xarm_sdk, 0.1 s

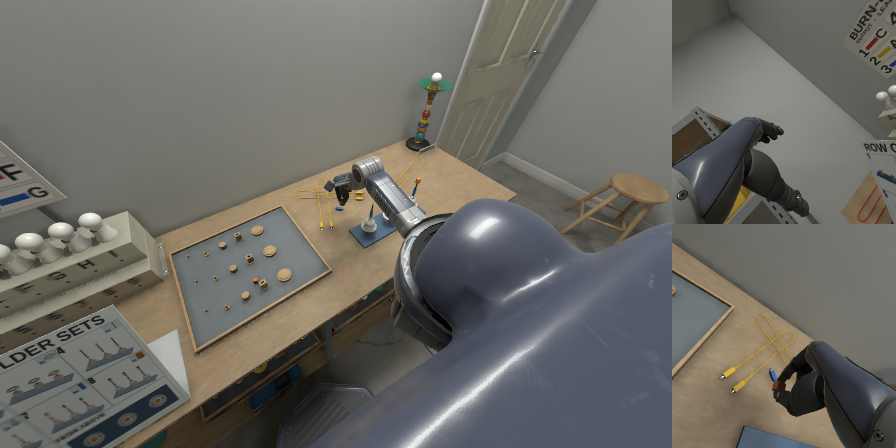R 530 -492 127, 3 -1 -100, 95 -30 3, 0, tips 14 35 124, 17 55 125, 7 45 63, -10 42 56, -22 41 51. L 398 457 393, 34 71 -62, -45 -46 -77, 96, tips 15 12 123, 21 -106 124, 4 -106 125, -13 -107 122, -28 -104 102. Base. Head -43 49. Camera 89 -54 718, 48 -45 -76, -68 -73 0
right.set_servo_cartesian([529.8, -492.3, 127.4, 178.3, 0.1, 72.7])
right.set_gripper_position(0)
right.move_thumb(14.5, 35.0, 123.8)
right.move_index(16.6, 55.2, 125.1)
right.move_middle(6.5, 44.6, 62.9)
right.move_ring(-10.2, 42.1, 56.3)
right.move_little(-21.6, 41.1, 51.0)
left.set_servo_cartesian([397.7, 457.2, 392.7, -129.0, 9.7, -33.1])
left.set_gripper_position(850)
left.move_thumb(15.0, 12.0, 123.1)
left.move_index(21.1, -105.7, 124.2)
left.move_middle(4.0, -106.2, 125.3)
left.move_ring(-12.5, -106.9, 121.5)
left.move_little(-28.1, -104.4, 102.2)
base.move(0.0, 0.0, 0.0)
head.move(-43.0, 49.1)

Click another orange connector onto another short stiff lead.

right.set_servo_cartesian([498.8, -529.9, 145.6, 178.4, 0.1, 75.2])
right.set_gripper_position(3)
right.move_thumb(20.3, 65.0, 110.7)
right.move_index(21.4, 27.1, 110.2)
right.move_middle(6.5, 44.5, 62.7)
right.move_ring(-10.1, 43.7, 55.6)
right.move_little(-21.1, 40.9, 51.1)
left.set_servo_cartesian([397.8, 457.3, 392.6, -129.1, 9.7, -33.2])
base.move(-0.1, -0.1, 0.0)
head.move(-43.1, 49.1)
